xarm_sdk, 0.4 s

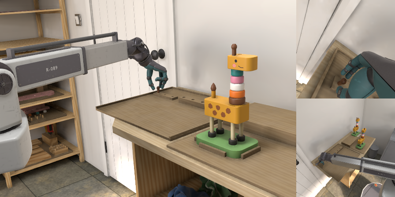R 755 422 52, 0 0 -100, 100 9 0, 27, tips 15 26 122, 24 68 123, 6 68 123, -8 32 78, -18 32 70. Base. Camera 102 -1016 447, 37 89 -27, 91 -40 -6
arm.set_servo_cartesian([754.9, 421.8, 51.7, -179.9, 0.2, 95.1])
arm.set_gripper_position(245)
arm.move_thumb(15.0, 26.5, 122.4)
arm.move_index(23.6, 68.3, 122.8)
arm.move_middle(6.5, 68.4, 123.1)
arm.move_ring(-8.2, 31.7, 78.1)
arm.move_little(-18.0, 32.5, 70.3)
base.move(0.0, 0.0, 0.0)

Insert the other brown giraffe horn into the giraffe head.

arm.set_servo_cartesian([754.7, 421.8, 50.7, -179.9, 0.2, 95.1])
arm.set_gripper_position(172)
arm.move_thumb(15.0, 32.5, 122.4)
arm.move_index(23.6, 64.4, 122.8)
arm.move_middle(6.5, 62.4, 123.1)
arm.move_ring(-8.2, 31.6, 77.6)
arm.move_little(-17.6, 32.5, 71.0)
base.move(-0.1, -0.1, 0.0)
